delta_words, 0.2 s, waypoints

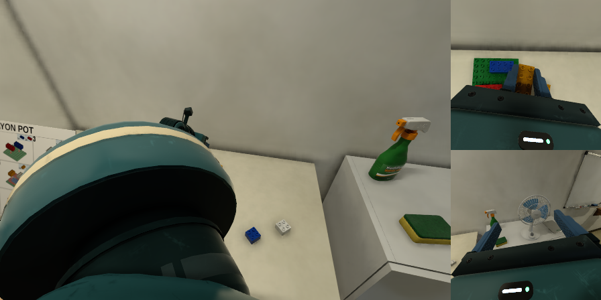R 488 36 -95, 57 7 82, 79 -30 -53, 110. L -91 455 620, 32 72 62, 89 -1 -45, 30. Base. Head 62 38. Camera 1288, 0 61 79, 100 0 0

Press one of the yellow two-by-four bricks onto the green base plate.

R right 0 L left 24 down 9 away 7 ccw 8 tipleft 1 close 30 B500500500 E500500
